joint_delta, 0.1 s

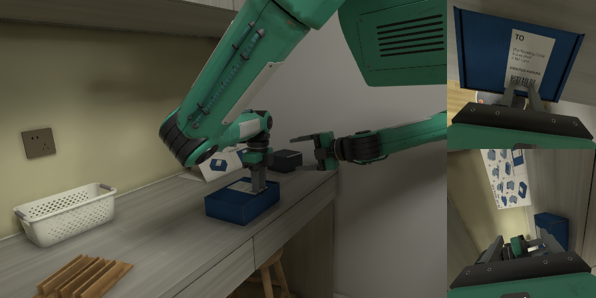R joints 1 41 -58 118 120 48 0, 465 -136 164, 96 22 -20, -19 -4 -98, 80. L joints 47 12 -76 83 46 -87 81, 525 -16 74, 3 1 -100, 23 -97 0, 29. Torso joints 783. Base. Camera -140 622 412, 78 -59 -22, -62 -78 -8

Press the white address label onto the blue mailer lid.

R500500500502501501498500 L512518511539515474508503 B500500500
